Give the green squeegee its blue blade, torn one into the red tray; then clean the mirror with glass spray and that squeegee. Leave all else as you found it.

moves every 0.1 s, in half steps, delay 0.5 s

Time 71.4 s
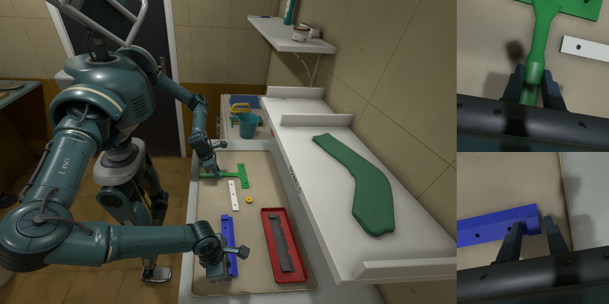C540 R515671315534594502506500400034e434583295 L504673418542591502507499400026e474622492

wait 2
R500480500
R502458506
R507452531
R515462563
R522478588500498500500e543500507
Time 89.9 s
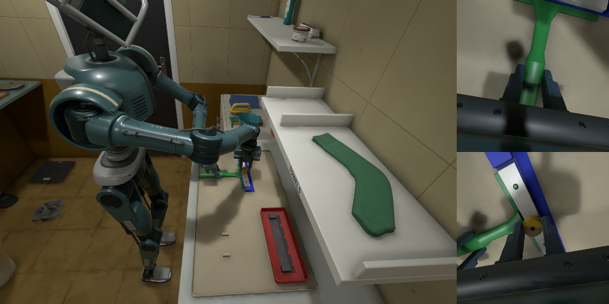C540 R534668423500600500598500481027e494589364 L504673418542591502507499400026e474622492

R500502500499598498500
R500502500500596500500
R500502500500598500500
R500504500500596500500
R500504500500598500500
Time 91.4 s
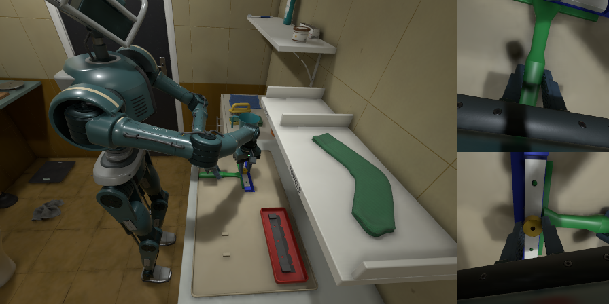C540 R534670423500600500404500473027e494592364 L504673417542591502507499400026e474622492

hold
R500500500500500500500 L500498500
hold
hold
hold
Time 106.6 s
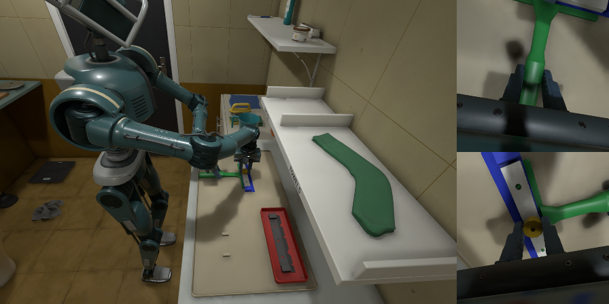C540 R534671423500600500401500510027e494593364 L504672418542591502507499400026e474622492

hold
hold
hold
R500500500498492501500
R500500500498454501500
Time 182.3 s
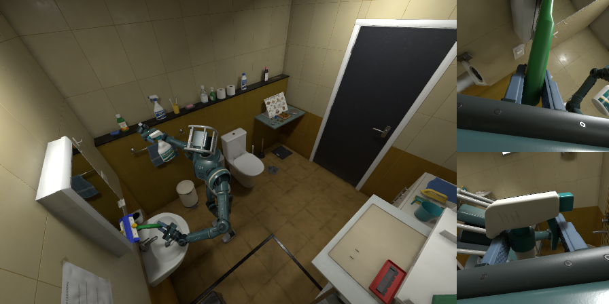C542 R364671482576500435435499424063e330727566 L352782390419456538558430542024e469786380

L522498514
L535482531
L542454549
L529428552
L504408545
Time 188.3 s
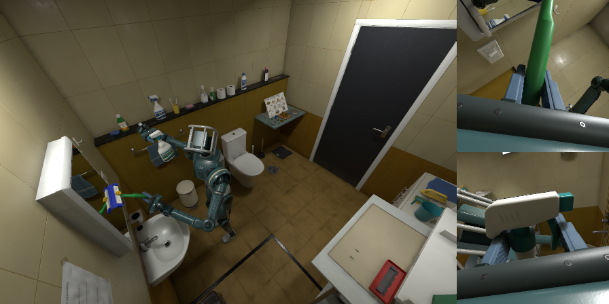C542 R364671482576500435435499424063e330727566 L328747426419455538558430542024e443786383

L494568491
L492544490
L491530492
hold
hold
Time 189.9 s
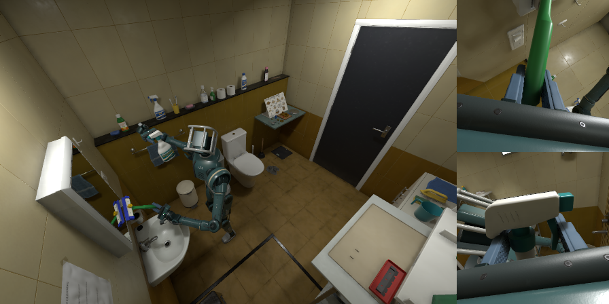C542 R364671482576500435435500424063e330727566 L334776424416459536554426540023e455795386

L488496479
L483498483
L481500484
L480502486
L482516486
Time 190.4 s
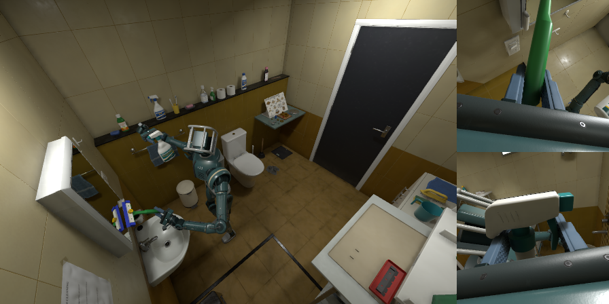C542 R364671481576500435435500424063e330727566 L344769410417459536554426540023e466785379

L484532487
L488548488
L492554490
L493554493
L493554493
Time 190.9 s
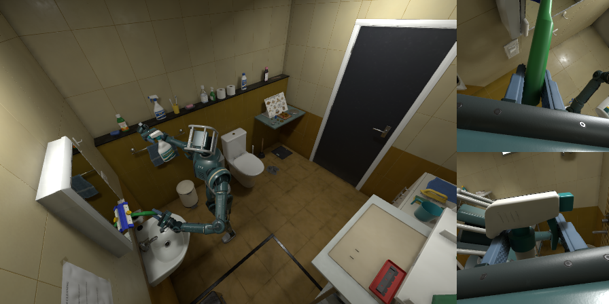C542 R364671482576500435435499424063e330727566 L342769407418457538557429541023e462784379

L491548492
L491538492
L493526493
hold
hold
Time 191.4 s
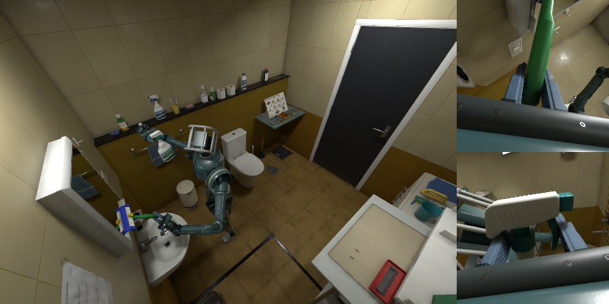C542 R364671482576500435435499424063e330727566 L341778406419456539558430542024e460787381

hold
L509508506
L531510520
L558510535506496491500
L580510541503494496500
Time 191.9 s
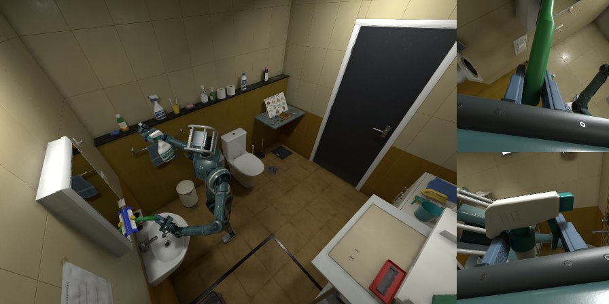C542 R364671482576500435435499424063e330727566 L341785406419456539558430542024e459790382

L592522530505490497500
L597534514507484493500e595496516
L599542506510480492500
L597542502510478492500
L589538501510480492500
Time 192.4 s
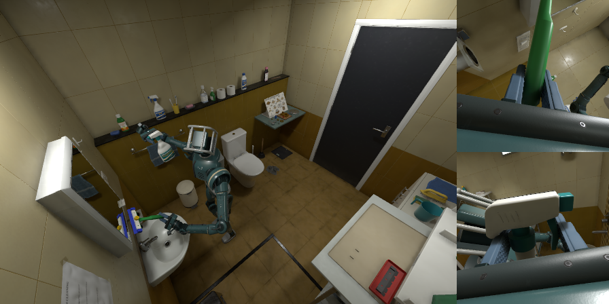C542 R363671481576500435435500424063e330727566 L349787411415460534552425540023e467790382

L580534499509482494500
L557524499507486495500
L539516499504490499500
L520508500
hold
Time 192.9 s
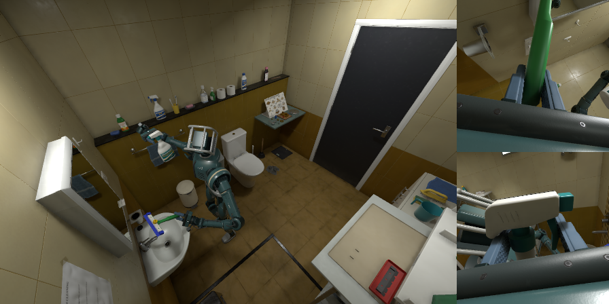C542 R364671481576500435435500424063e330727566 L375796412408464515538417541023e493789387

L500500500498500500500
L500500500
hold
L500496502
L488484508500502500500
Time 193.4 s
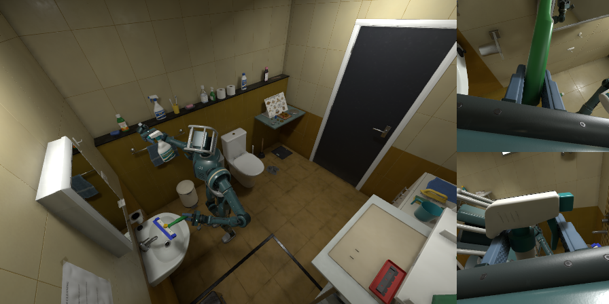C542 R364671481576500435435500424063e330727566 L386802412406467504532414539023e503784390

L475468516500506498500
L459450525500510498500
L447436533503512496500
L440426536503512496500
L440424538503512496500e461536503
L444430536503512496500e456542508
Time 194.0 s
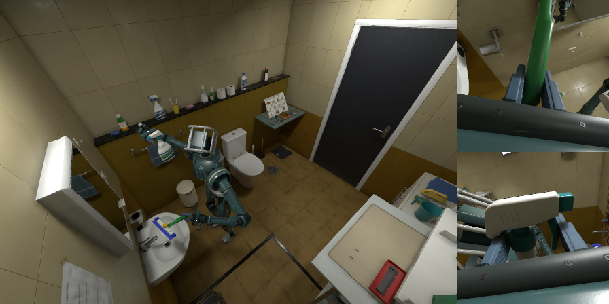C542 R364671481576500435435500424063e330727566 L385801412405468504531413539023e503784390

L451436532502510498500e452540507
L456438530502510500500e441508481
L453434532502510500500
L452434530502510498500
L447432531503512496500
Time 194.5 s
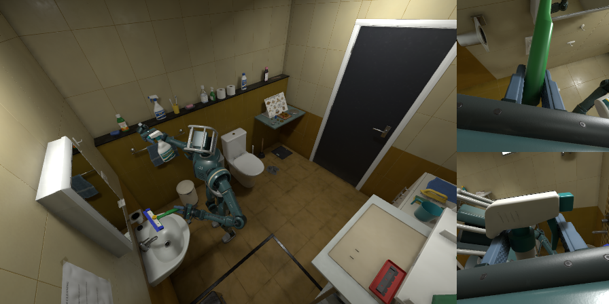C542 R364671481576500435435500424063e330727566 L372784420405472513531411533023e496790389

L441424534503512496500
L434432524502510498500
L429446509502508498500
L436464496e434466492
L449480488e456480498
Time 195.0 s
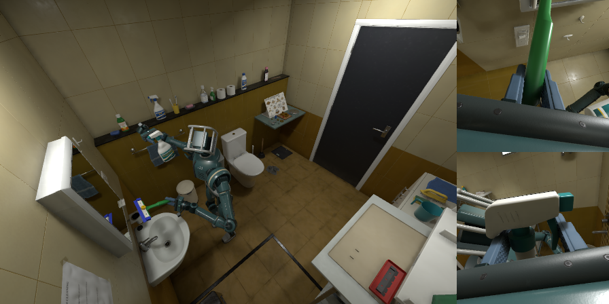C542 R364671481576500435435500424063e330727566 L359768429406475522531409528023e478789383

L466492485
L480498488
L486500489
L488500490
L493500493
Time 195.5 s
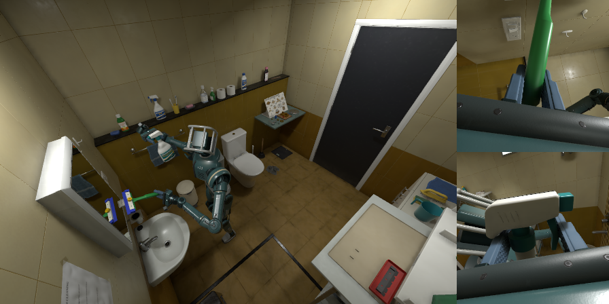C542 R364671481576500435435500424063e330727566 L342753434407478530529407523023e456775375

hold
L493498493
hold
hold
L493510493
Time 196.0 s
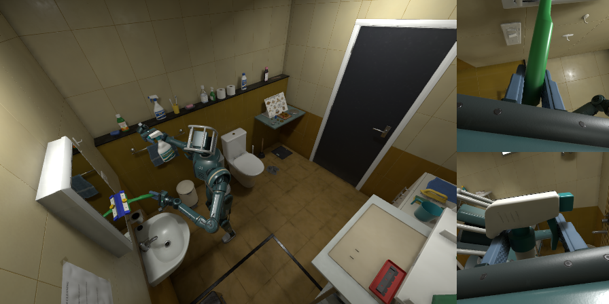C542 R364671482576500435435500424063e330727566 L336753432407478530530407524023e451775376

L493522493
L495534493
L495538493
L496538491
L496538491
L495536493
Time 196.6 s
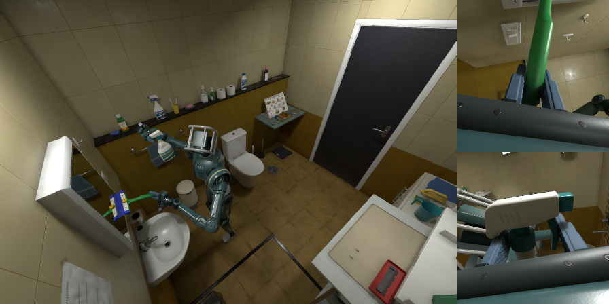C542 R364671482576500435435499424063e330727566 L335753432407477530531408524023e451777377

L493534493
L493524493
L495518493
hold
hold
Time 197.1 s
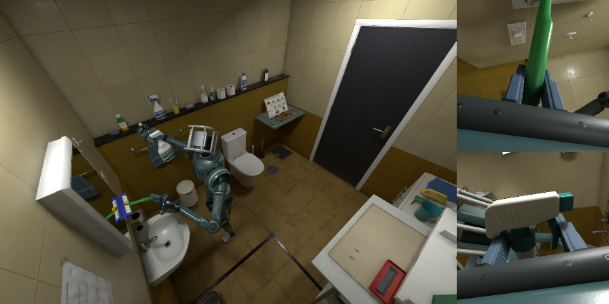C542 R364671482576500435435499424063e330727566 L335761431408476530532409525023e454786381

L513504507
L532498516
L554506514501496494500
L572514505496494501500
L577536490495492505500
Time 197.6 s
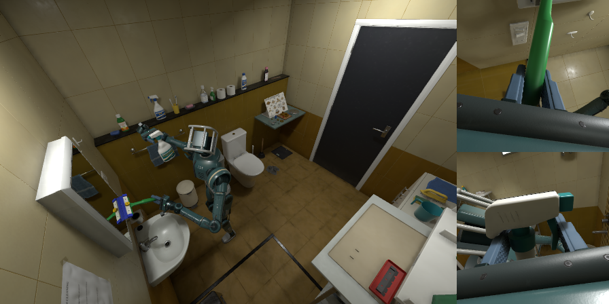C542 R364671482576500435435499424063e330727566 L335764431408474530534409526023e454792384

L572550475495490507500
L565560467495488507500e598556553
L564560465495488505500e590528539
L564558465495486503500e579496521
L566560462495486505500
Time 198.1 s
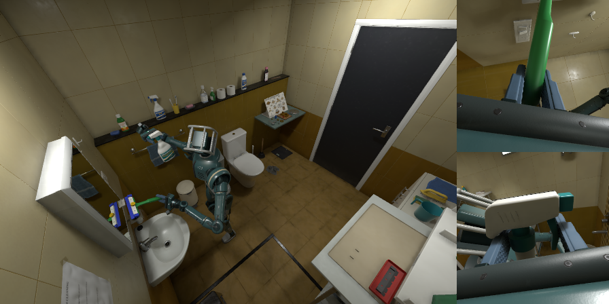C542 R363671482576500435435500424063e330727566 L345767433406478527529408525023e463787380

L571564460495486507500
L574564463495488507500
L569560466495488505500
L563556467495490505500
L550544473497492506500
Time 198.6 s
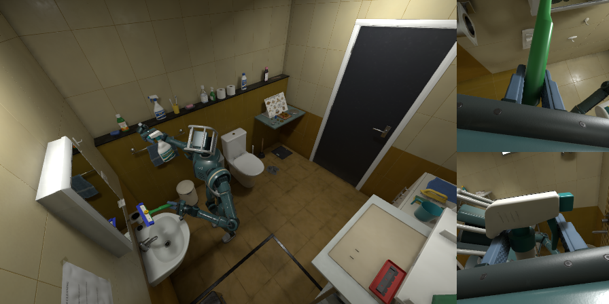C542 R364671482576500435435500424063e330727566 L363781424405474517530410531023e487795389

L539532479497494504500
L523520488498496502500
hold
L502502500
hold
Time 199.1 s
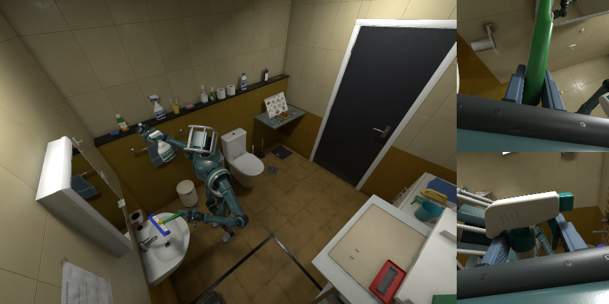C542 R364671482576500435435500424063e330727566 L381797415405469507531413537023e500785388

hold
B499499497
B496496490
L500498500 B491493478
B486489466
B482485455
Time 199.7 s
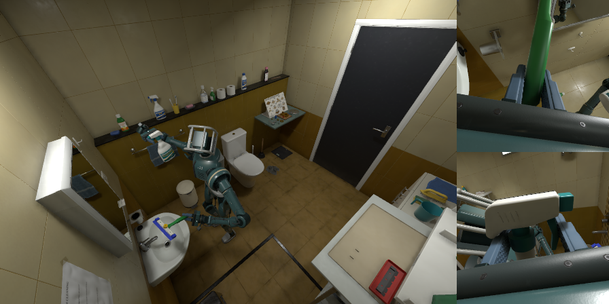C542 R364671481576500435435500424063e330727566 L386802412405468504531413539023e502783389

B478482446
B474480437
B471478431
B469476425
L504498503498498502500 B468476423
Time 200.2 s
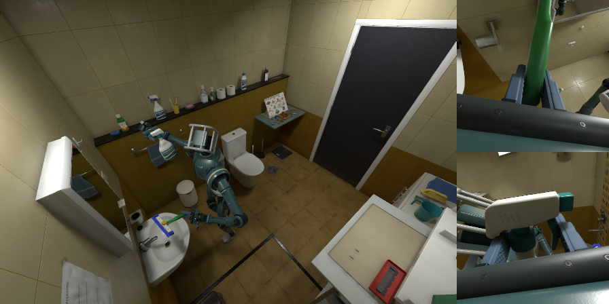C542 R364671490572500431431500428063e335727576 L382802419406468510533413537023e497783389

B467475421
B467475421
B468476422
B470478427
B472479432
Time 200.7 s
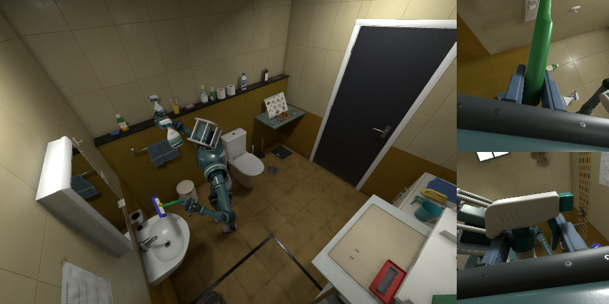C542 R370671526554500416416500446063e362727617 L371802453411468532541413528023e475783397

B475480439
B479483448
B483486457
L498500498 B487490468
B492493479
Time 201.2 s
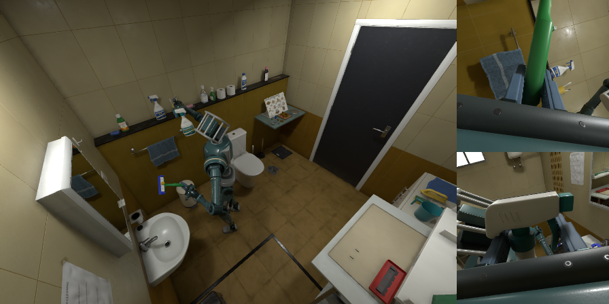C542 R388671566528500404404500472063e407727655 L369802496423468555548414516023e453784412

hold
hold
L498500498
hold
hold
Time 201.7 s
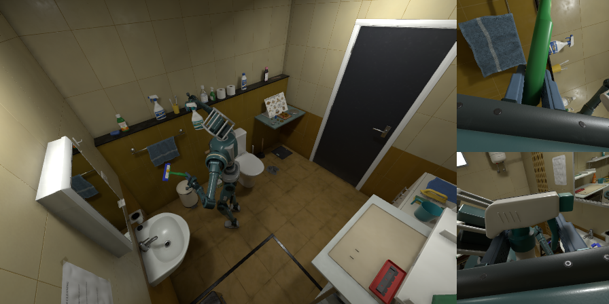C542 R406671588510500400400500490063e440727672 L373802522434468568550414507023e441784425

hold
hold
hold
hold
hold
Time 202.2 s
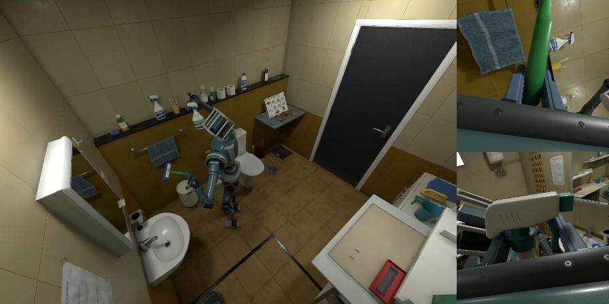C542 R406671589508500400400500492063e442727673 L373802524435468569550414506023e440784426

R499496514500508498500
R496496530502518500500
R497496546502528500500
R496498556502534500500
R493500560502536500500
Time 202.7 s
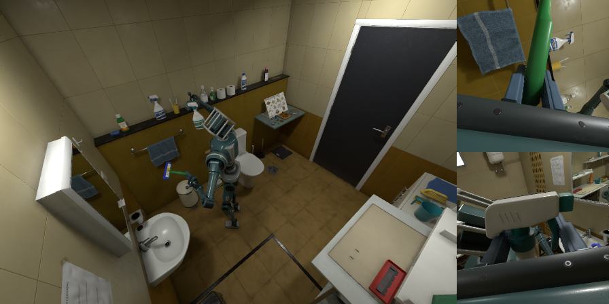C542 R407671589508500400400500492063e442727673 L374802524435468569550414506023e440784426

R492500562504538501500
R492500562504538501500
R494498564502538500500
R494498564502538500500
R494498564502538500500
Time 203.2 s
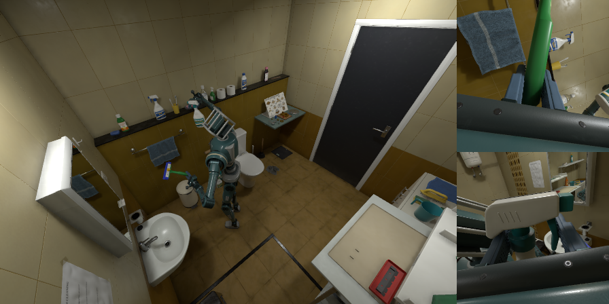C542 R406671600486501401401499514063e452729677 L374802524435468569550414506023e440784426

R494498564502536500500
R494498564502536502500
R496498564502536502500
R496500566502538500500
R497498569502538500500
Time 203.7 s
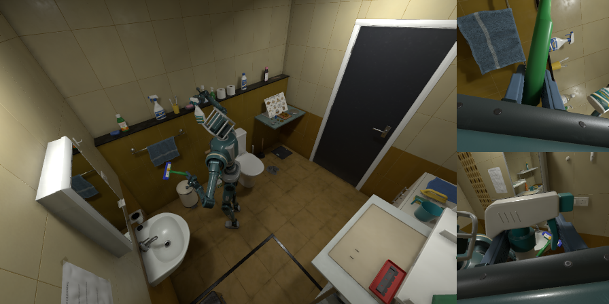C542 R404672617453503412412496547063e466732681 L374802524435468569550414506023e440784426

R498498567502538500500
R498498567502538502500
R498498567502536502500
R498498567502536502500
R499498569502538500500
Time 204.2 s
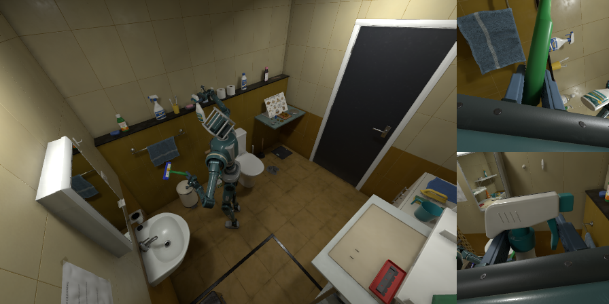C542 R403672635426504433433494574063e476736683 L374802524435468569550414506023e440784426

R502498567502538500500
R502496567500538502500
R502498567500536502500
R501498569502536502500
R501498569502538502500
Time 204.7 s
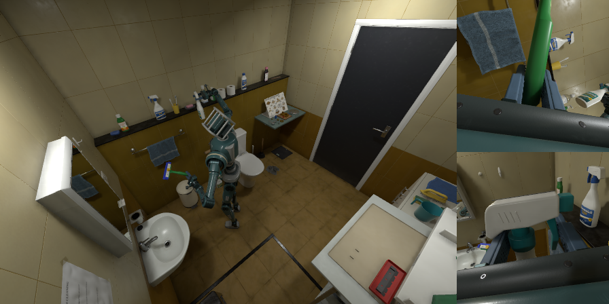C542 R402673654408504462462491592063e481739683 L374802524435468569550414506023e440784426

R504498568502538502500
R505496568502536500500
R505496570502538500500
R505498568502538502500
R506498566502536502500
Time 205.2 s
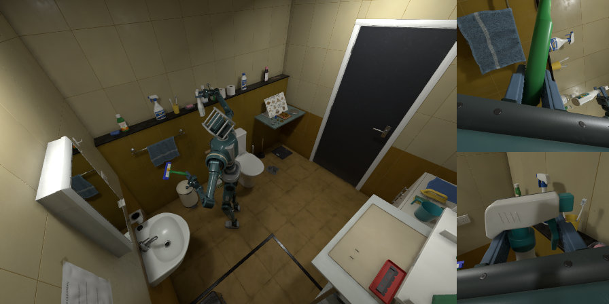C542 R402673673400502496496489599063e484741683 L374802524435468569550414506023e440784426

R505498568502536502500
R505496568502538502500
R508496567502538502500
R510496567502538502500
R505498572502536502500
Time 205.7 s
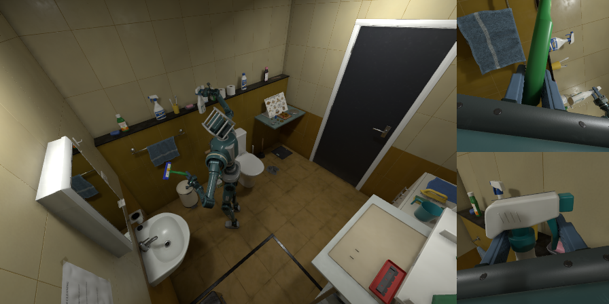C542 R403674692405501530530487595063e485741683 L374802524435468569550414506023e440784426

R496498577502536502500
R481498582502530502500e484486499
R468496584502524502500
R459494580502514502500
R447498576500506500500
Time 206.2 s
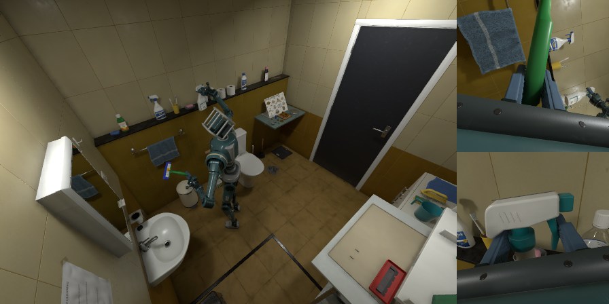C542 R405674711421498561560486578063e483741683 L374802524435468569550414506023e440784426

R444498569500502500500
R443498563
R454502548
R469508533
R485512515
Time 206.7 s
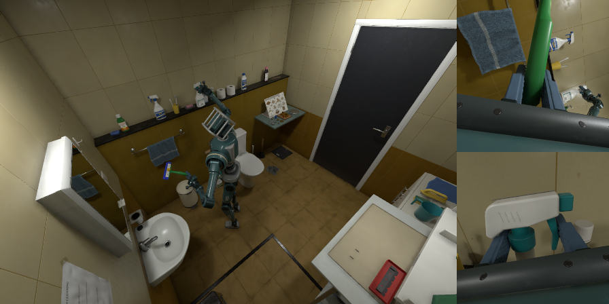C542 R397674733436497576576486563063e477737683 L374802524435468569550414506023e440784426

R493518503
R498520498
R500518498
R500508498
R500506500498500500500
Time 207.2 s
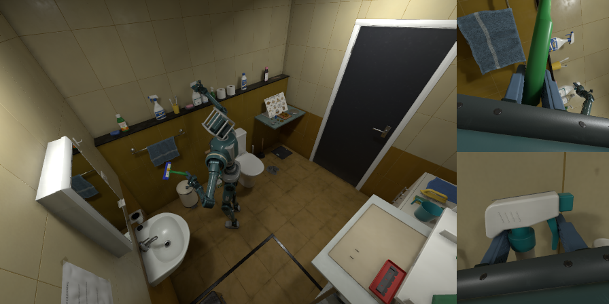C542 R386677748436497577577485563063e467733681 L374802524435468569550414506023e440784426

hold
hold
hold
R500498500 L500496500
hold
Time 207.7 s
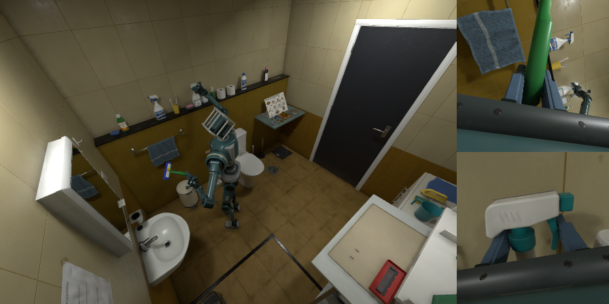C542 R386680748436496577577486563062e469735682 L374802524435468569550414506023e440784426

R498498500500500500500
hold
R500496498 L500496500
hold
R502496498500500500500
hold
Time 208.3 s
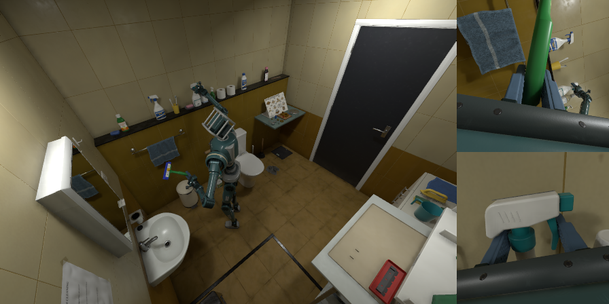C542 R386681748436497577576486563063e469735682 L374802524435468569550414506023e440783426

hold
R500496498 L500496498
hold
hold
hold
R502498498500500500525
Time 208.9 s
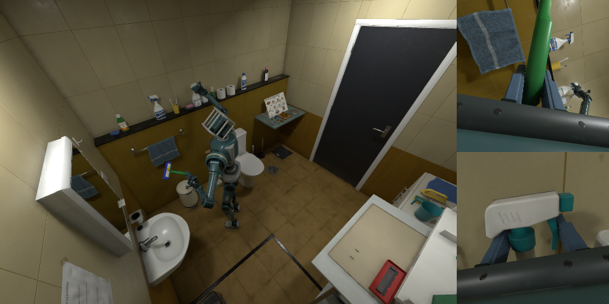C542 R385681748436497577577486563063e468735682 L374801524435468569550414506023e440783426

hold
R500500498
L500500500
hold
hold
R503504494
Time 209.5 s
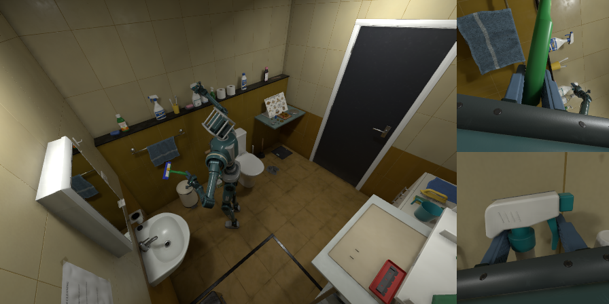C542 R386680748436497577577486563067e468735682 L374801524435468569550414506023e440783425

R514514480500500502500
R529520463
R547516446
R559506434
R565500427
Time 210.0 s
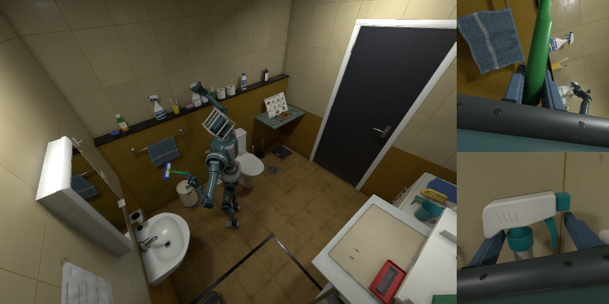C542 R386680748436497577576486563088e468735682 L374801524435468569550414506023e440783426

R560498432
R547500446
R534502462
R516500481
hold
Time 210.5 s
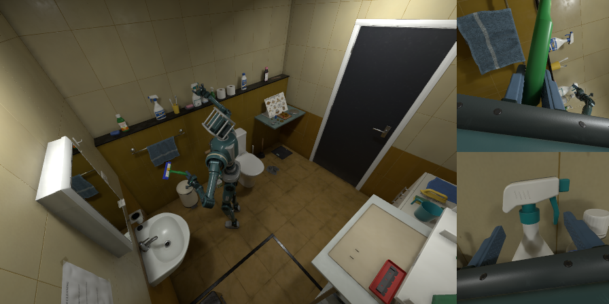C542 R394683737436496577577486563088e479741683 L374801524435468569550414506023e440783426

hold
hold
hold
hold
R498500502
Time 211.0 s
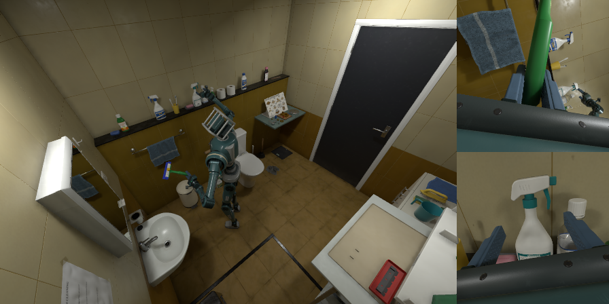C542 R405683724436496577577486563088e486744683 L374801524435468569550414506023e440783426

hold
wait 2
R496504479498498500500
R490510455496496497500
R485516430493494497500
R481520415491494496500
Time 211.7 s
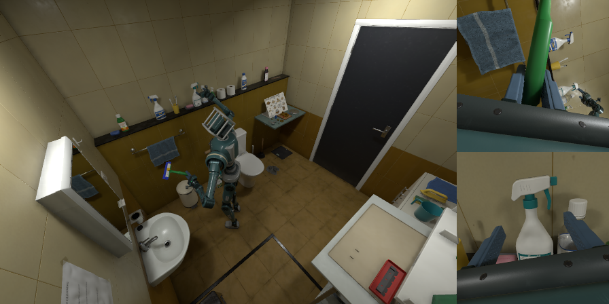C542 R405683724436497577577486563088e486744683 L374801524435468569550414506023e440783425

R480524403489492496500
R478524398489492496500
R478524400489492496500
R477526396489490496500e466472498
R476524398489490494500
